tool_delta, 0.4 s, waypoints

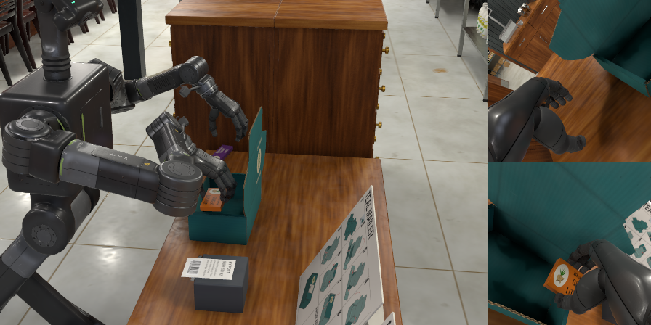R -78 803 1499, 10 99 4, 98 -9 -18, 50, tips 16 14 124, 21 79 125, 4 79 125, -13 79 122, -27 75 109. L -57 779 1835, 3 100 8, -92 0 40, 65, tips 15 -7 124, 21 -86 125, 4 -86 125, -13 -87 121, -27 -89 109. Base. Camera 929, 0 43 90, 100 0 0

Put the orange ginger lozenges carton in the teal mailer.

R583502532503497501485t500515498i500493499m500495499r500498500l500501500 L500500500500500500501t500500500i500500500m500500500r500500500 B500500500
